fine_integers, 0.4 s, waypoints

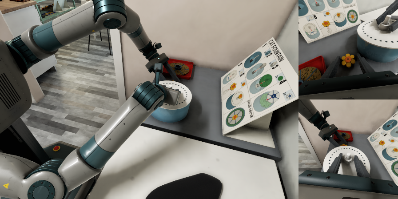R 692 306 107, 12 85 -52, 99 -14 0, 48. L 685 468 22, 74 -29 -60, -37 -93 0, 67. Base. Camera 763 -252 552, -21 71 -67, 95 30 3
69201,30639,10679,-17259,-15030,-9705,4826,68467,46834,2237,26232,-5102,13103,6719,0,0,0

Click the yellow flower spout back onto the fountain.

69158,30080,11230,-17206,-15090,-9664,5395,68486,46761,3046,26222,-5087,13077,4180,-8,-1,2
